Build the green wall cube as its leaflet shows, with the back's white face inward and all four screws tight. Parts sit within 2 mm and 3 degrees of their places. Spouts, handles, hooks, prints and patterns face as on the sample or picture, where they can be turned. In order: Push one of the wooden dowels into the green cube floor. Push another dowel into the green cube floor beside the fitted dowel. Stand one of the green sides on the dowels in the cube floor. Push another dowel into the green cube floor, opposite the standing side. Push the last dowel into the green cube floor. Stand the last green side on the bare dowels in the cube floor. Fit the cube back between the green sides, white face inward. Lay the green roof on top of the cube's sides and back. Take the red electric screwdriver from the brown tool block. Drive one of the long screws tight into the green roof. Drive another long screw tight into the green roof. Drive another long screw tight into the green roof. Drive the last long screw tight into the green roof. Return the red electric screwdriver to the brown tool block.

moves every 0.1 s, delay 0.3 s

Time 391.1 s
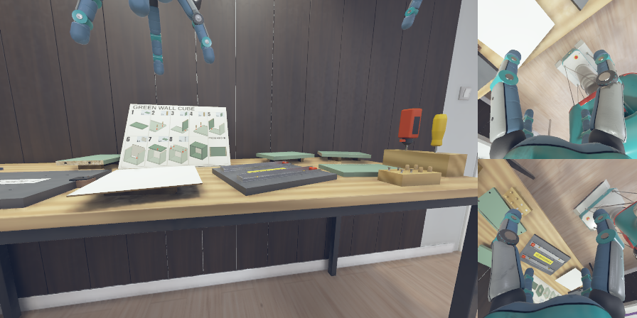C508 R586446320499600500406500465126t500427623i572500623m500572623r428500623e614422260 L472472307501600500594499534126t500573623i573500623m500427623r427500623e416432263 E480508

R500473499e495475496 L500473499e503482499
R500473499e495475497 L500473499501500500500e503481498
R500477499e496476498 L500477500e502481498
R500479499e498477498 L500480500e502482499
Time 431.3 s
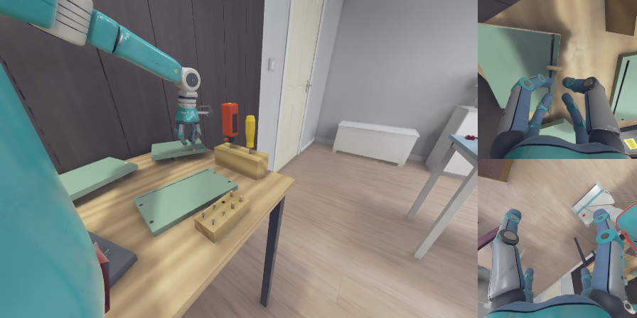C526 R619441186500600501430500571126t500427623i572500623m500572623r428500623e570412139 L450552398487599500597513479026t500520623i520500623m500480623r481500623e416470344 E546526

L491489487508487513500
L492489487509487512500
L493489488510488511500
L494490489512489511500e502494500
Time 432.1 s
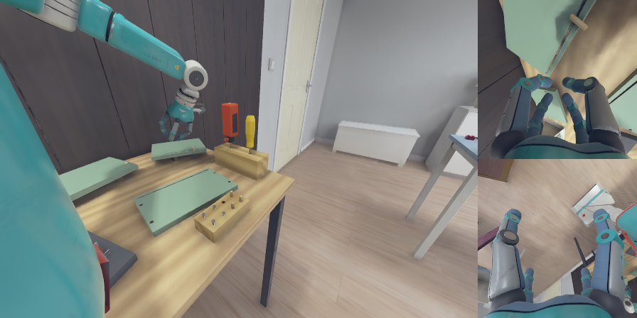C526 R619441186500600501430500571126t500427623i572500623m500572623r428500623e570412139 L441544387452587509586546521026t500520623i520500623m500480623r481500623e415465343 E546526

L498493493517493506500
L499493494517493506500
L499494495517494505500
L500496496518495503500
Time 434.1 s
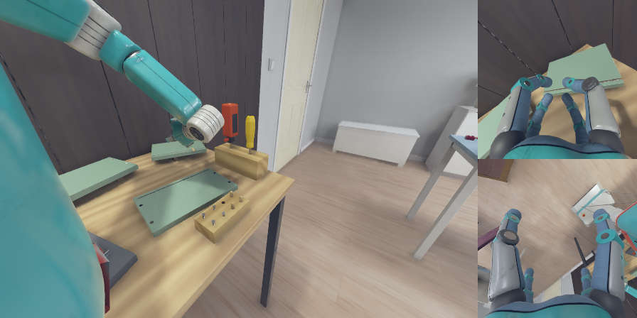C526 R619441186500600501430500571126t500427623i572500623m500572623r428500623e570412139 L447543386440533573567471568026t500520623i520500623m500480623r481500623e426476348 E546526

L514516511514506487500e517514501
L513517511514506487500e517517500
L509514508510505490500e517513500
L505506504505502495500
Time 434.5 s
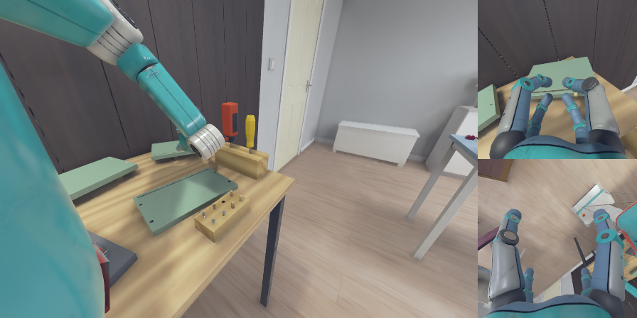C526 R619441186500600501430500571126t500427623i572500623m500572623r428500623e570412139 L453550390451524584564446554026t500520623i520500623m500480623r481500623e435479349 E546526

hold
L499499499500500500500
hold
hold
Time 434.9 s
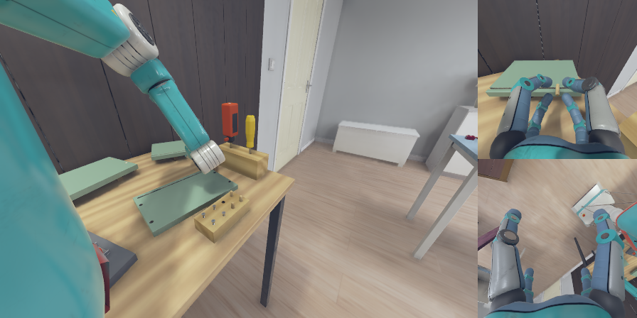C526 R619441186500600501430500571126t500427623i572500623m500572623r428500623e570412139 L457555394459518589559431541026t500520623i520500623m500480623r481500623e441484349 E546526

hold
L499506500500501500500t500497500i497500500m500503500r503500500
L499514500t500497499i496500499m500504499r505500498
L498517501500502500500t500498500i498500500m500502500r502500500
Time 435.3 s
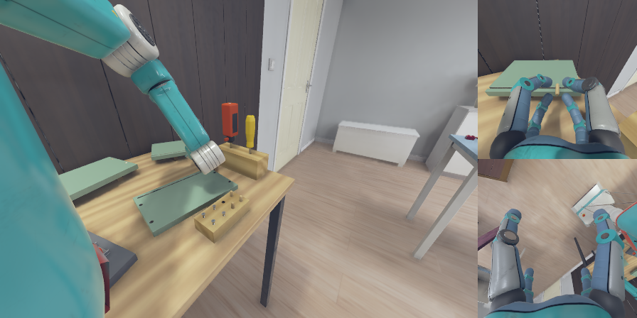C526 R619441186500600501430500571126t500427623i572500623m500572623r428500623e570412139 L457556394459518589559430541026t500520623i520500623m500480623r481500623e441484349 E546526

L498514503t500498499i497500499m500503499r504500499
L496508506500501500500t500495498i493500497m500507497r508500497
L496503508t500499500i499500500m500501500r501500500
L496500510t500497499i496500498m500504498r504500498
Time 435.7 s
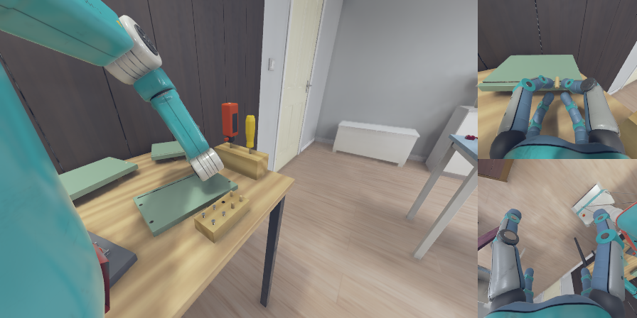C526 R619441186500600501430500571126t500427623i572500623m500572623r428500623e570412139 L457561394460518590559430540021t500517622i517500622m500483623r484500622e442488349 E546526

L496499510t500503502i503500502m500496502r495500502
L497498505
hold
hold
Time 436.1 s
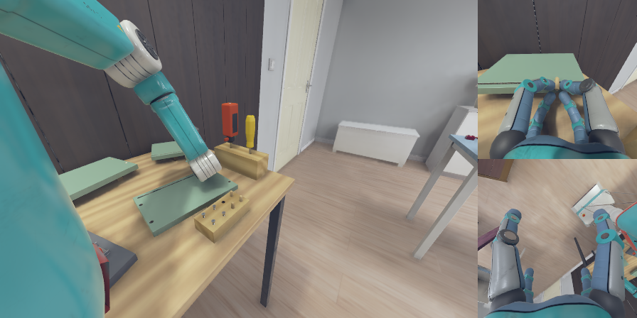C526 R619441186500600501430500571126t500427623i572500623m500572623r428500623e570412139 L455563398461518590560430539014t500514622i513500621m500487621r488500621e442489349 E546526

hold
Lt500495500i496500500m500504500r505500500
Lr505500500
Lt500494500i496500500m500505500r505500500
Lt500494500i495500500m500505500r505500500
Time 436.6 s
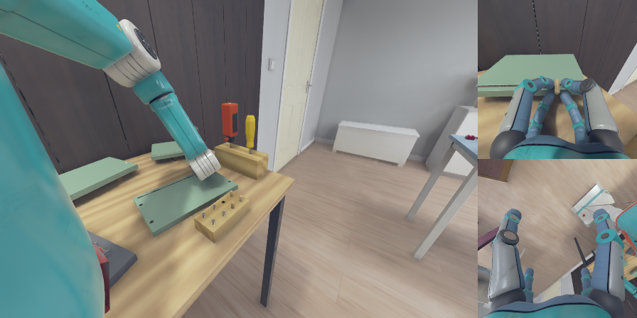C526 R619441186500600501430500571126t500427623i572500623m500572623r428500623e570412139 L455563399461518590560430540020t500517623i516500623m500483623r484500623e441489349 E546526

Lt500495500m500505500r505500500
Lt500494500i495500500m500505500r505500500
Lt500499500i495500500m500501500r506500500
Lt500497498i496500498m500504498r504500498
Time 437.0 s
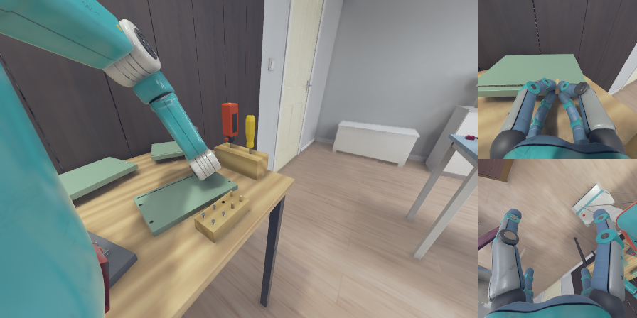C526 R619441186500600501430500571126t500427623i572500623m500572623r428500623e570412139 L455563399461518590560430540007t500509624i511500623m500489623r489500623e441489349 E546526

Lt500492494i490500493m500512493r511500493
Lt500487492i484500489m500518489r516500488
L499499500t500487492i482500488m500519488r518500488
Lt500488493m500519488r517500489
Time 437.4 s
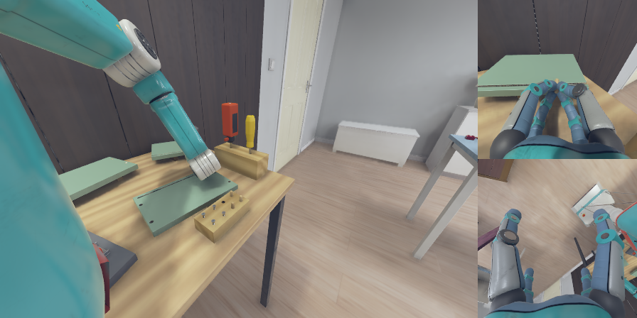C526 R619441186500600501430500571126t500427623i572500623m500572623r428500623e570412139 L455563399461518590560430539006t500508624i510500624m500489624r492500625e441489349 E546526

hold
Lr516500490
L500499500
L500497500
L500494500
L500491500
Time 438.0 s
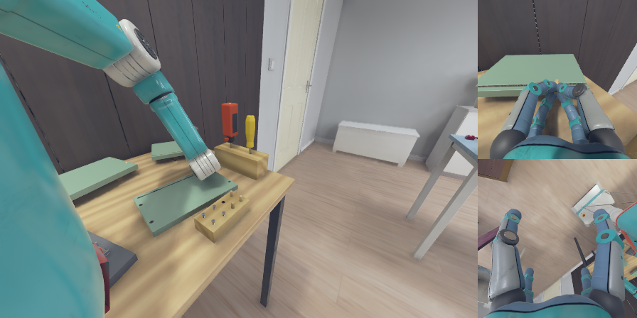C526 R619441186500600501430500571126t500427623i572500623m500572623r428500623e570412139 L455563399461518590560430539002t500506623i509500623m500490623r493500622e441489349 E546526

L500490499
L499487499
L499483500
L500480500
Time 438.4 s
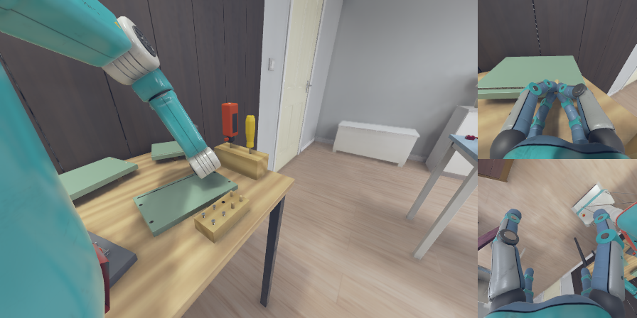C526 R619441186500600501430500571126t500427623i572500623m500572623r428500623e570412139 L455561399461518590560430539002t500506623i509500623m500490623r493500622e441488349 E546526

L500479499
L499482499
hold
L500497500
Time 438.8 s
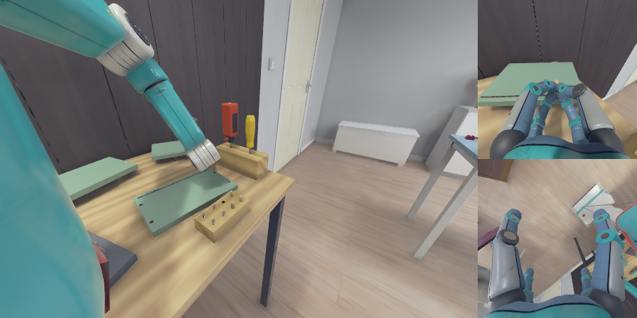C526 R619441186500600501430500571126t500427623i572500623m500572623r428500623e570412139 L455555399461518590560430539002t500506623i509500623m500490623r493500622e438483349 E546526

hold
hold
L506496489494498496500e498490500
L512492479487496491500e494481500
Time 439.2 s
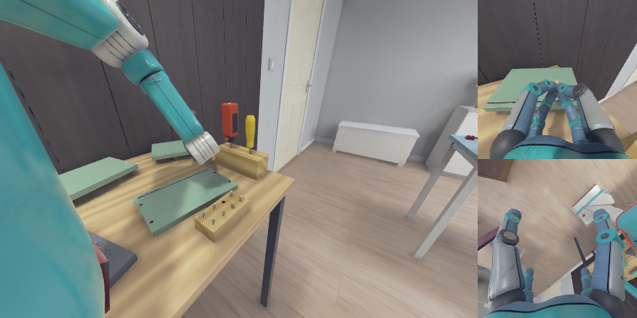C526 R619441186500600501430500571126t500427623i572500623m500572623r428500623e570412139 L455551399461518590560430539002t500506623i509500623m500490623r493500622e436479350 E546526

L514491476484496489500t500489494i482499489m501519488r516499490e492478500
L514494477484496490500i482499489m501519488r516499490
L513495480485496490500i482499489m501520488r516499490
L513496482484495489500i482499489m501520488r516499490
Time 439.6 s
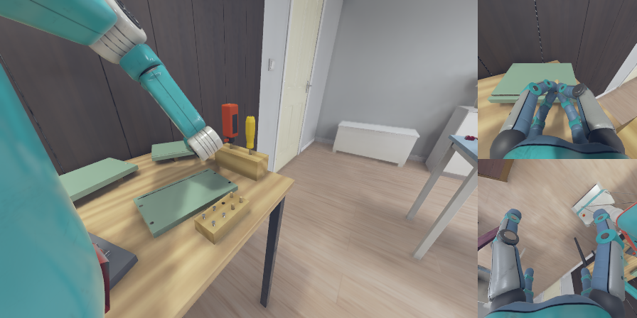C526 R619442186500600501430500571126t500427623i572500623m500572623r428500623e570412139 L457550394460528587554431547002t500506623i509500623m500490623r493500622e435476349 E546526

L513498483484495489500i482499489m501519488r516499490
L513500484485496490500i482498489m501519488r516498490
L513501485485496490500i482498489m501519488r516498490
L513502486484496489500i482498488m501519487r516498490
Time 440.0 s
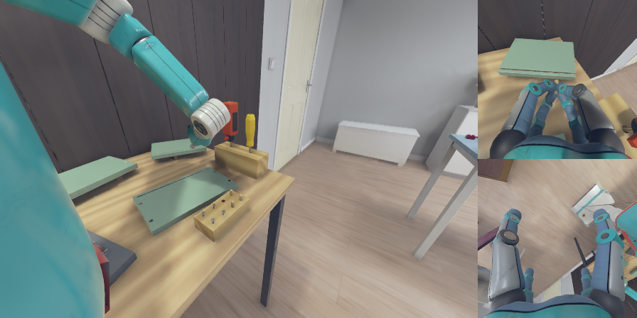C526 R619440186500600501430500571126t500427623i572500623m500572623r428500623e570411139 L463547385462554575541437566002t500506623i509500623m500490623r493500623e431468349 E546526

L514502485484496489500i482498488m502519487r516498490
L515503485484496490500i482498489m502519488r516498490
L515504485485496490500i482498489m502519488r516498490
L515505483485495489500i482498489m502519488r516498490e500497500
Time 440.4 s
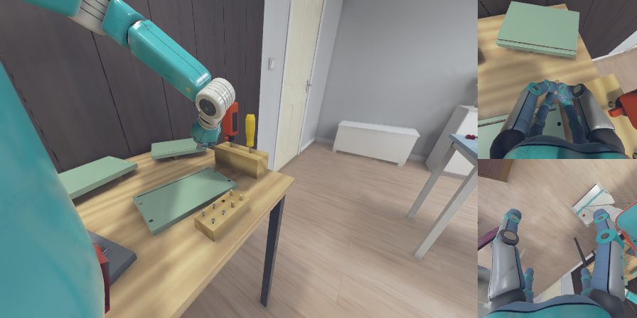C526 R619440186500600501430500571126t500427623i572500623m500572623r428500623e570411139 L469548379467572561529447579002t500506623i509500623m500490623r493500623e428465348 E546526

L516505481484495489500i482498489m502519488r516498490
L518505480484496490500i482498488m502519488r516498490
L518506478484497490500t501489493i482498488m502519488r516498490
L520505476485496489500t501489493i482498488m502519488r516498490
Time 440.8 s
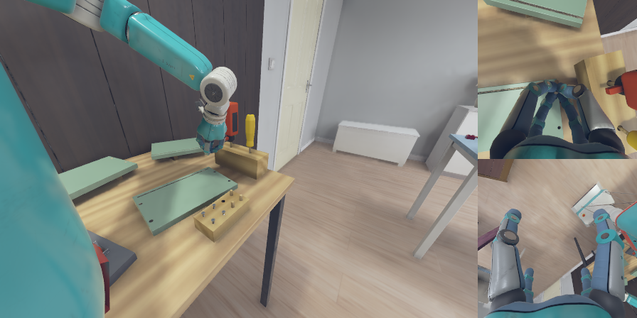C526 R619441186500600501430500571126t500427623i572500623m500572623r428500623e570412139 L476552371478590537515465593002t500506623i509500623m500491623r493500623e427464347 E546526

L521504474485495489500t501489493i482498489m502519488r516498490
L520504473486496490500i482498488m502519488r516498490
L513502483491498494500i482498488m502519488r516498490
Lt501489494i482498489m502519488r516498490
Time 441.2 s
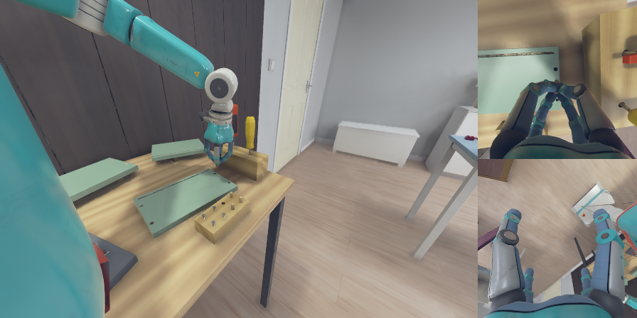C526 R619442186500600501430500571126t500427623i572500623m500572623r428500623e570412139 L485556361491599514506486599002t500506623i509500622m500491623r493500623e427466348 E546526

L500499499t501489494i482498489m502519488r516498490
Li482498488m502519488r515498490
Lt501489493i482498488m502519488r515498490
Lt501489493i482498488m502519488r515498490
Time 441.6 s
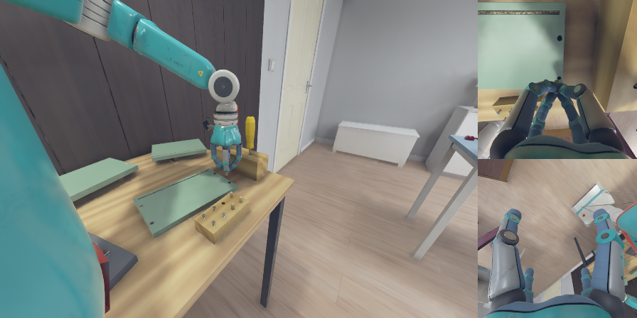C526 R619442186500600501430500571126t500427623i572500623m500572623r428500623e570412139 L491557354500600500501500600002t500506623i509500622m500491623r493500623e428468348 E546526

L499499500t501489493i482498488m502519488r515498490
L498500500t501489494i482498489m502519488r515498491
Lt501489494i482498489m502519488r515498491
Lt501489494i482498489m502519488r515498491
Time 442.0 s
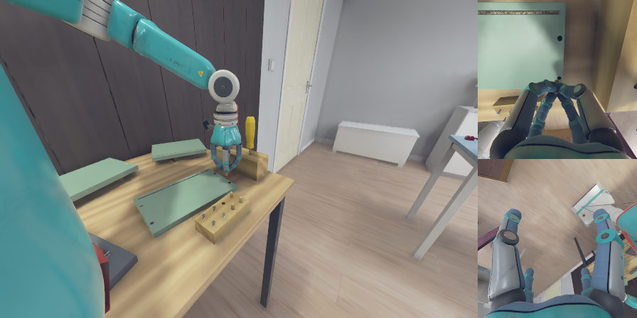C526 R619442186500600501430500571126t500427623i572500623m500572623r428500623e570412139 L491557354500600500501500600002t500506623i509500622m500491623r493500622e428468348 E546526

Lt501489493i482498488m502519488r516498490
Lt501489493i482498488m502519488r515498490
L502498500497500498500t501489493i482498488m502519488r515498490
L506499500491500494500i482498488m502519488r515498490
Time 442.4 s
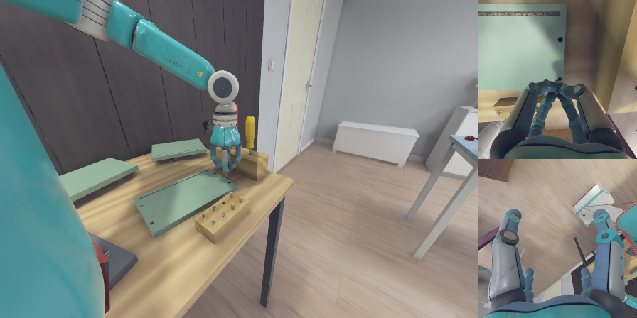C526 R619442186500600501430500571126t500427623i572500623m500572623r428500623e570412139 L490557354500600500501500600002t500506623i509500622m500491623r493500623e427468348 E546526

L507499501490500493500t501489494i482498488m502519488r515498491
Lt501489494i482498488m502519488r515498491
Lt501489494i482498488m502519488r515498491
Li482498489m502519488r515497491
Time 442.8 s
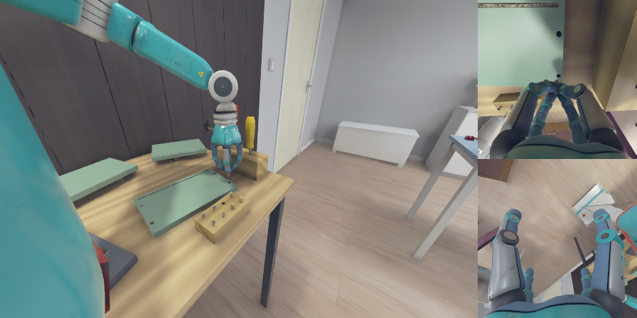C526 R619442186500600501430500571126t500427623i572500623m500572623r428500623e570412139 L492557354505600492502508600002t500506623i509500622m500491623r493500622e427469348 E546526

Lt501489493i482498488m502519488r515497490
L500503500t501484489i476497482m502526481r523497484
L500509500t501482488i473498480m502528479r525497482
L499513500t501482488i473498480m502529478r525497482
L499512500t501483488i473497480m502529478r524497482
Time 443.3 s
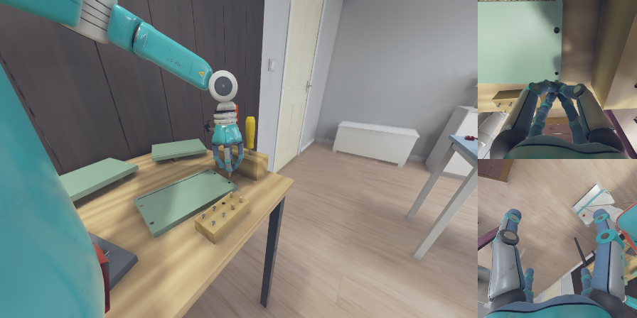C526 R619442186500600501430500571126t500427623i572500623m500572623r428500623e570412139 L493557354507599490502510599002t500506623i508500622m500491623r493500622e426469348 E546526

Re500501500 L499509500t501483488i473497479m502529478r524497482e504502501
L500507499t501483488i473497479m502529478r524497482
L500505499t501483488i473497479m502529478r524497482
L499506499t501483488i473497479m502529478r524497482
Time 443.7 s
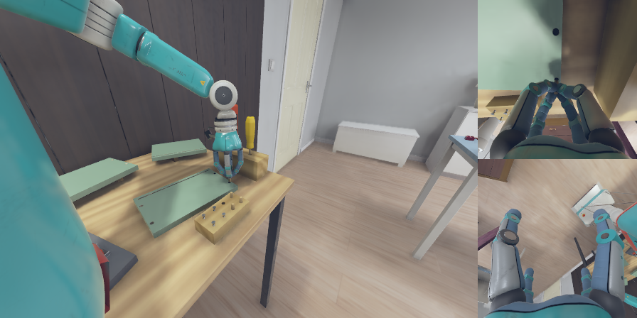C526 R619442186500600501430500571126t500427623i572500623m500572623r428500623e570412139 L493563354507599490502510599002t500505623i508500622m500491623r494500622e428472348 E546526

L499507500t501483488i473497479m502529478r524497482
L499509500t501484488i473497479m502529478r524497482
L499510499t501484489i474497480m502529478r524497482
L499511499t501484490i474497481m502529478r523497483
